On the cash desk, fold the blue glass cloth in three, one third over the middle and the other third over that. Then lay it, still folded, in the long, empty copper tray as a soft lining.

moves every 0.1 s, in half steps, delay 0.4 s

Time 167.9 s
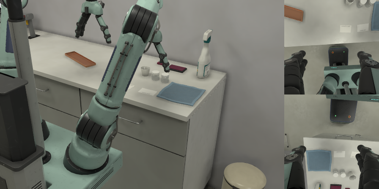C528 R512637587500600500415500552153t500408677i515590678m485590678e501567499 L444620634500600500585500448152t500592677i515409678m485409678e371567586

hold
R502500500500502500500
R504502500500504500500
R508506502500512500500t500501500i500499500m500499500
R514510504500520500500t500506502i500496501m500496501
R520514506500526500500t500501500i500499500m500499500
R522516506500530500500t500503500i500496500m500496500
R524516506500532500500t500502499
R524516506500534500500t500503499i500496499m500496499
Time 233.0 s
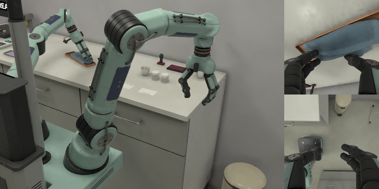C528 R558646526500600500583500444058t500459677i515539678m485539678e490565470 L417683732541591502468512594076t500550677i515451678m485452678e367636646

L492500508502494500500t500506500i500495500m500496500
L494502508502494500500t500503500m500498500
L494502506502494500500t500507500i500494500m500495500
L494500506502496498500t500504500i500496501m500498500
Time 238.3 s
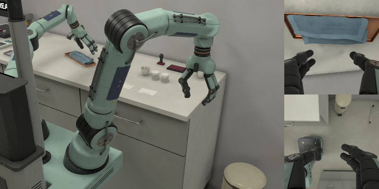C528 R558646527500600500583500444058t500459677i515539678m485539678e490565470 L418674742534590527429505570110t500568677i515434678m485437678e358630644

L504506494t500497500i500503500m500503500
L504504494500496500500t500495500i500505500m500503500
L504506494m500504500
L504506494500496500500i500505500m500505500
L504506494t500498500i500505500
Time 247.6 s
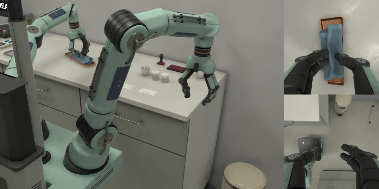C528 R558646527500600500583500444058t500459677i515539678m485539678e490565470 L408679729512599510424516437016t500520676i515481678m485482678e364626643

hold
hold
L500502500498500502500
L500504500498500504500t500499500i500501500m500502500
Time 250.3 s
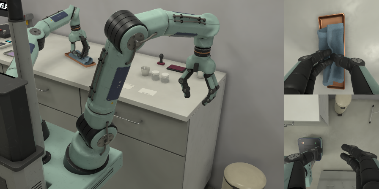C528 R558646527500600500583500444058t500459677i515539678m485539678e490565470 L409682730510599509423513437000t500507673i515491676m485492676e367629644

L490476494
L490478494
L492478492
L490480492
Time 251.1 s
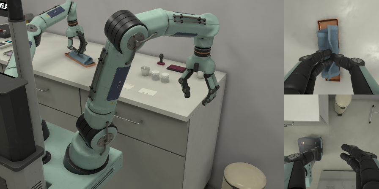C528 R558646527500600500583500444058t500459677i515539678m485539678e490565470 L405674727510599509423513437000t500507674i515491677m485493676e363623642

hold
hold
hold
L500504500
L500506500
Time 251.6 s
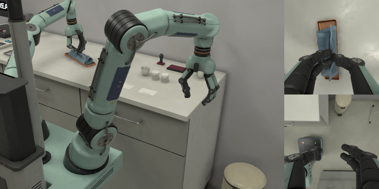C528 R558646527500600500583500444058t500459677i515539678m485539678e490565470 L405672726510599508423513437000t500507674i515491677m485493676e362622641

L500508500
L500508500
L500506500t500491496i500509497m500507497
L500504500t500501500i500501500m500499500
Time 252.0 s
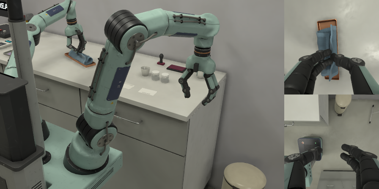C528 R558646527500600500583500444058t500459677i515539678m485539678e490565470 L405673726510599509423513437000t500507674i515491677m485493676e362622641

Lt500508502i500495501m500493501
Lt500509503i500494501m500492502
Lt500509503i500494501m500493502
Lt500504501
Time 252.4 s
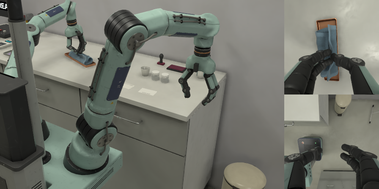C528 R558646527500600500583500444058t500459677i515539678m485539678e490565470 L404674727510599509423513437000t500507674i515491677m485493676e361622641

L500500498t500503500i500497500m500497500
L500502498t500501500
L500508500t500501500m500498500
L500514500i500499500
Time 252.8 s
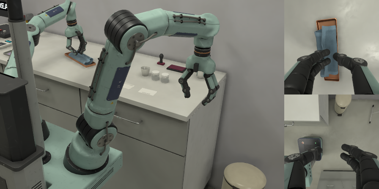C528 R558646527500600500583500444058t500459677i515539678m485539678e490565470 L405674726510599509423513437008t500516677i515486678m485486678e361622641

L498518500
L498518498
L498514498
L500510500
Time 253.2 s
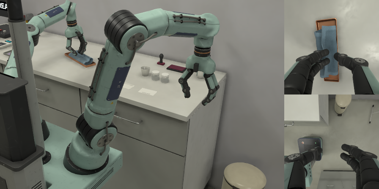C528 R558646527500600500583500444058t500459677i515539678m485539678e490565470 L405675726510599509423513437012t500518677i515484678m485483678e361622641

L500504500
hold
hold
L500494500502500498500
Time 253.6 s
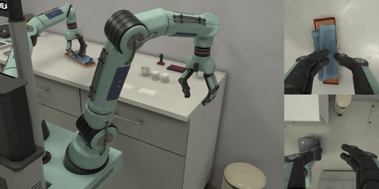C528 R558646527500600500583500444058t500459677i515539678m485539678e490565470 L404679726510599509423513437012t500518677i515483678m485483678e358623641

L502488500504500494500
L504484504506500490500e474502500
L508482508508500488500t500501500i500499500m500499500
L516488514508500490500
L520494516508500490500
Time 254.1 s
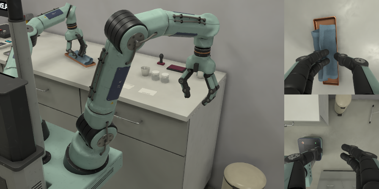C528 R558646527500600500583500444058t500459677i515539678m485539678e490565470 L404679726510599509423514437012t500518677i515483678m485483678e358623641

L516506512t500501500
L508516506502500496500
L504522502502500496500
L500524500
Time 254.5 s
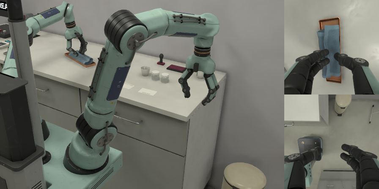C528 R558646527500600500583500444058t500459677i515539678m485539678e490565470 L406675728517597514425522438013t500519677i515483678m485483678e353624641

L500522500502500498500
L500520500
L500512500
L500504500
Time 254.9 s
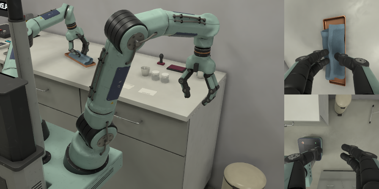C528 R558646527500600500583500444058t500459677i515539678m485539678e490565470 L409678730521596517426527439015t500519677i515482678m485482678e352626641

hold
hold
hold
L498502500504500494500t500502500i500499500m500499500
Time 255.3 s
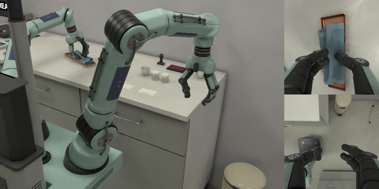C528 R558646527500600500583500444058t500459677i515539678m485539678e490565470 L409682730522596517426528439014t500519677i515482678m485482678e349627642

L498500500510500490500i500498500m500498500
L496500498514500484500t500504500i500497500m500497500
L498498498514500480500i500498500m500498500e428520487
L500498502508500488500t500506500i500496500m500496500
L504500504500500500500t500505501i500498500m500498500
L508500504494500508500t500507501i500496500m500496500
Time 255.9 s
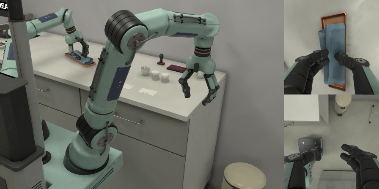C528 R558646527500600500583500444058t500459677i515539678m485539678e490565470 L409682730525595521427532440015t500519676i515482678m485482678e345628641

L506500504494500508500t500506501
Li500498500
Lt500504501
L500502500
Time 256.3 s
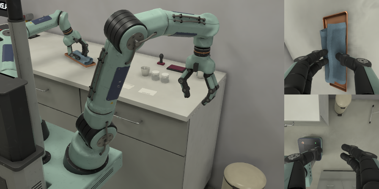C528 R558646527500600500583500444058t500459677i515539678m485539678e490565470 L409681730532591526430541442023t500524676i515478678m485478678e337630639

hold
Lt500503501
Lt500502501
L500502500498500500500t500501501i500501500m500501500
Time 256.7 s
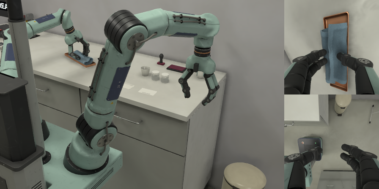C528 R558646526500600500583500444058t500459677i515539678m485539678e490565470 L409681730528593523428537441029t500527676i515476678m485476678e342629640

L502504500494500506500t500498499i500502499m500502499
L502506500490500512500t500492498i500507498m500507498
L502506500490500514500t500487496i500511497m500511497
L500504500492500512500t500487496i500511497m500511497
L498502498494500510500t500489496i500509497m500509497
L498502498496500506500t500493497i500507498m500507498
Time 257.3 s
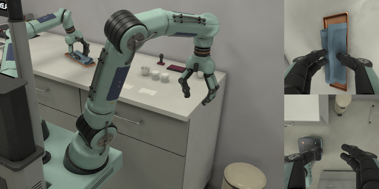C528 R558646527500600500583500444058t500459677i515539678m485539678e490565470 L409682730526594521427533440026t500525676i515477678m485477678e344628641

L498502498t500495499i500505499m500505499
L496502498i500504500m500504500
L494500496502500498500t500496500i500504500m500504500
L496500496502500496500t500496499i500505499
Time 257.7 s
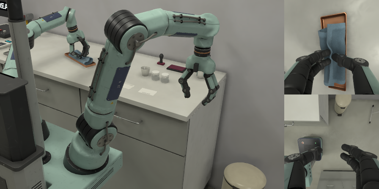C528 R558646527500600500583500444058t500459677i515539678m485539678e490565470 L409682730518597515425524438000t500511671i515489674m485488674e353628642

L496500496502500496500t500495499i500506499m500505499
L498500498t500494498
Li500506498m500505499
Lt500493498i500507498m500506499
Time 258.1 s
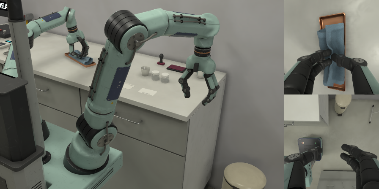C528 R558646527500600500583500444058t500459677i515539678m485539678e490565470 L408683729519597515425524438000t500509672i515490675m485491675e353627642

Lm500506498
Lt500492497i500508497
Lm500507498
Li500509497
Lt500492497
Lt500491496m500507497
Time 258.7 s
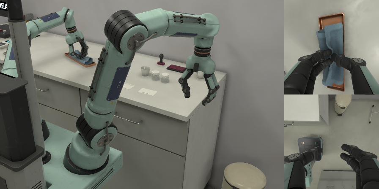C528 R558646527500600500583500444058t500459677i515539678m485539678e490565470 L408683729520597516425526439000t500509674i515491676m485493676e350627642

hold
L498498500t500490496i500509496m500507497
L498494498
L496488496
L494482494i500510496
L492476494m500508497
L492474494
L490470494
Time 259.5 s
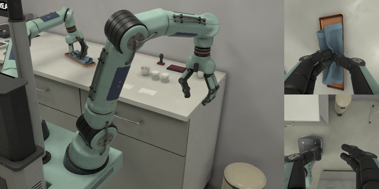C528 R558646527500600500583500444058t500459677i515539678m485539678e490565470 L408682729520597516425526439000t500508674i515492677m485494676e350627642

L490468494
L492466494t500490495e496488492
L496464496e502488494
L498462498e508486494
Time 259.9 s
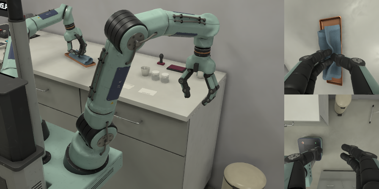C528 R558646527500600500583500444058t500459677i515539678m485539678e490565470 L406677728520597516425526439000t500508674i515492677m485494677e349624640

L500460498e514486494
L500460498500500500500
L500460500
L500460500
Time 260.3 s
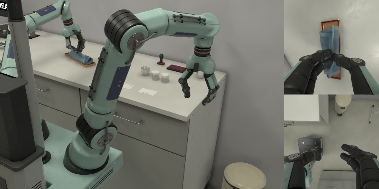C528 R558646527500600500583500444058t500459677i515539678m485539678e490565470 L405670726520597516425526439000t500508674i515492677m485494677e348621639

L500460500
L500464500
L500470500
L500480500
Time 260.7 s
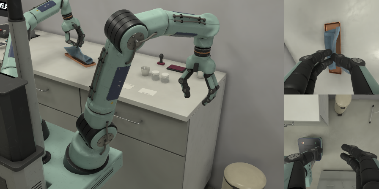C528 R558646527500600500583500444058t500459677i515539678m485539678e490565470 L405661726520597516425526439000t500508674i515492677m485494677e352617638

L500488500
hold
hold
hold
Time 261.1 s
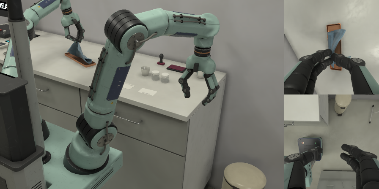C528 R558646527500600500583500444058t500459677i515539678m485539678e490565470 L405654726520597516425526439000t500508674i515492677m485494677e357614637

hold
hold
hold
hold
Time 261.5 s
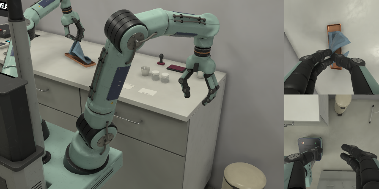C528 R558646527500600500583500444058t500459677i515539678m485539678e490565470 L405653726520597516425526439000t500508674i515492677m485494677e358614637

hold
hold
hold
hold
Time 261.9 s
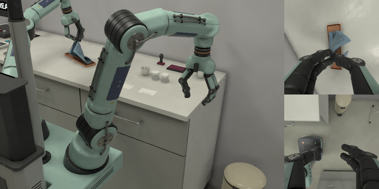C528 R558646527500600500583500444058t500459677i515539678m485539678e490565470 L405653726520597516425526439000t500508674i515492677m485494677e358614637

hold
hold
hold
hold
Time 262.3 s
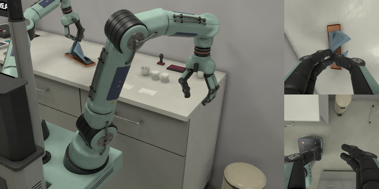C528 R558646527500600500583500444058t500459677i515539678m485539678e490565470 L405653726520597516425526439000t500508674i515492677m485494677e358614637

hold
hold
hold
hold
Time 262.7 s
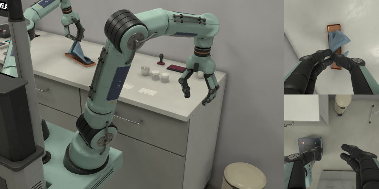C528 R558646527500600500583500444058t500459677i515539678m485539678e490565470 L405653726520597516425526439000t500508674i515492677m485494677e358614637

hold
hold
hold
hold
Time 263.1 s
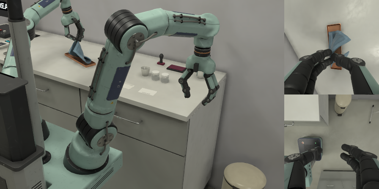C528 R558646527500600500583500444058t500459677i515539678m485539678e490565470 L405653726520597516425526439000t500508674i515492677m485494677e358614637

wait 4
L500496500
L498490500
L498480498
L496472496
L496462494
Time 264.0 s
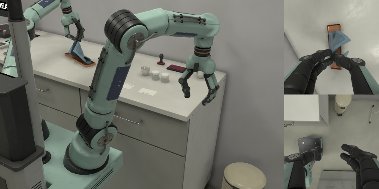C528 R558646527500600500583500444058t500459677i515539678m485539678e490565470 L405653726520597516425526439000t500508674i515492677m485494677e358614637

L494456492
L494454490
L494454486500498502500
L494460478498494502500
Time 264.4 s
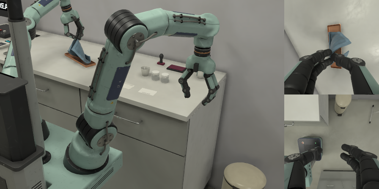C528 R558646527500600500583500444058t500459677i515539678m485539678e490565470 L404650726520597516425526439000t500508674i515492677m485494677e360613637

L494466470498490502500
L492474458496486502500
L492480448496482504500e442468473
L495484442496480504500
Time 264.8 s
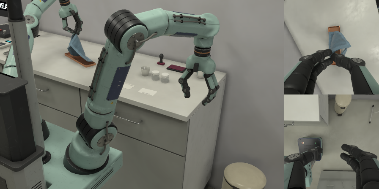C528 R558646527500600500583500444058t500459677i515539678m485539678e490565470 L403640724520597516426526438000t500508674i515492677m485494677e364609635

L497486440496480504500
L495488442496480504500
L494490446494482502500
L496490454494484502500
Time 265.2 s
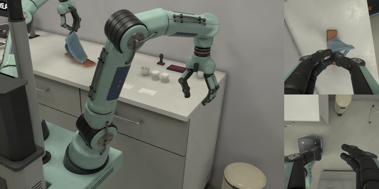C528 R558646527500600500583500444058t500459677i515539678m485539678e490565470 L402634716516597516432523431000t500508674i515492677m485494677e357602630

L496492462496486502500
L498494474498492502500
L500498484498496500500
L500500494498498500500
